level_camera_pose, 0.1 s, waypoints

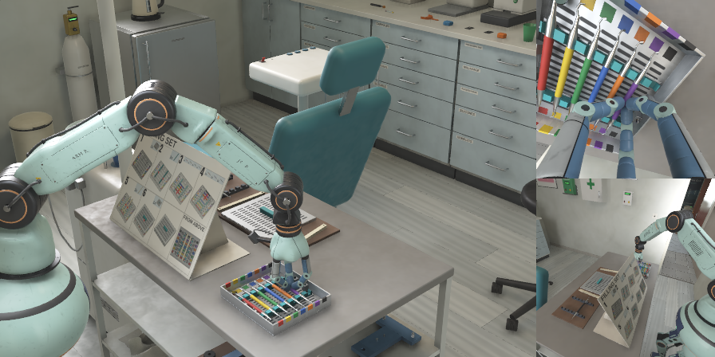R 24 988 1433, 2 100 2, 79 -2 61, 3, tips 0 -10 145, 7 5 145, -7 6 144. Base. Camera 1015, -1 44 90, 100 3 0
R506747608502600502579498561003t500500500i500500500m500500500 B500500500

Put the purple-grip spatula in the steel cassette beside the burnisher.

R506748608503600502579497561000t500504499i498497498m503497498 B500499500
